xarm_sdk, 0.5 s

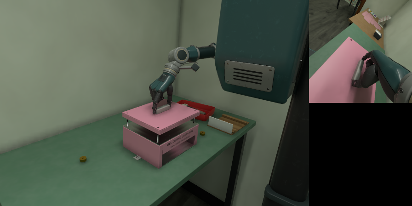R 397 -65 981, 0 0 -100, 5 100 0, 50, tips 15 3 125, 14 91 125, 7 45 63, -10 43 56, -20 38 54. Camera -114 592 1322, 60 -71 -36, -76 -65 3
arm.set_servo_cartesian([396.6, -65.1, 980.6, 179.8, 0.1, 176.9])
arm.set_gripper_position(443)
arm.move_thumb(14.9, 2.7, 124.8)
arm.move_index(14.3, 90.6, 125.4)
arm.move_middle(6.6, 44.8, 62.9)
arm.move_ring(-10.0, 42.9, 56.1)
arm.move_little(-20.4, 38.3, 53.7)

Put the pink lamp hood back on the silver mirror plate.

arm.set_servo_cartesian([397.2, -65.6, 975.9, 180.2, 0.2, 176.4])
arm.set_gripper_position(309)
arm.move_thumb(17.9, 47.6, 117.1)
arm.move_index(18.7, 46.8, 117.1)
arm.move_middle(6.6, 44.8, 63.2)
arm.move_ring(-10.1, 42.8, 55.7)
arm.move_little(-19.6, 38.2, 54.2)
